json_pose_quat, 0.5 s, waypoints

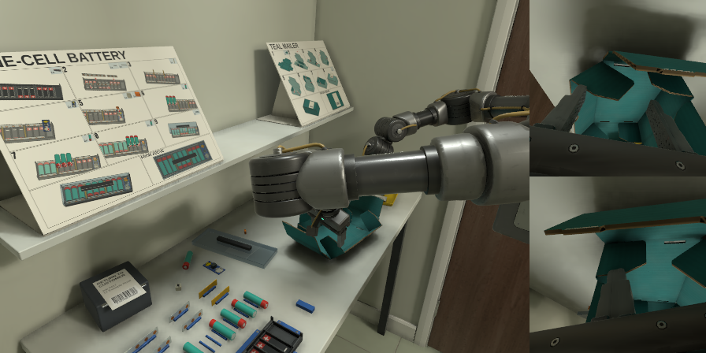R 602 -38 72, 19 45 -87, -97 -7 -25, 0. L 501 173 83, 21 -39 -89, 98 7 20, 77. Base. Camera -9 839 613, 70 -59 -39, -64 -77 0
{"right": {"position": [0.602, -0.038, 0.072], "rotation": [0.241, -0.727, 0.637, 0.079], "gripper": 0.000}, "left": {"position": [0.501, 0.173, 0.083], "rotation": [0.219, 0.678, 0.698, -0.069], "gripper": 0.077}, "base": [0.000, 0.000, 0.000]}

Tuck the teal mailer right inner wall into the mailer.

{"right": {"position": [0.603, -0.038, 0.065], "rotation": [0.236, -0.728, 0.638, 0.078]}, "left": {"position": [0.545, 0.179, 0.072], "rotation": [0.183, 0.673, 0.708, -0.111]}}
